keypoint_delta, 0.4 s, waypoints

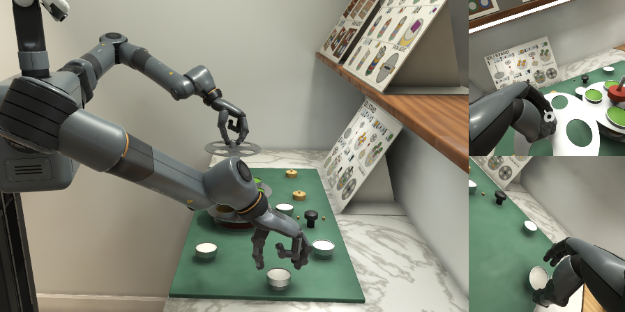R 91 489 812, 0 100 0, 99 0 16, 59, tips 17 9 124, 27 84 125, 6 85 125, -13 40 66. L -4 374 1323, 1 94 -34, -100 0 -5, 14, tips 17 -30 123, 25 -62 125, 6 -59 124, -13 -42 57. Base. Camera 561, 0 31 95, 100 0 0

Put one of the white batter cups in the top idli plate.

R500500500505500501496500499t500500500i500500500m500500500r500500500 L506445365517500499490500500t503481494i499512496m500508497r500500500 B500500500
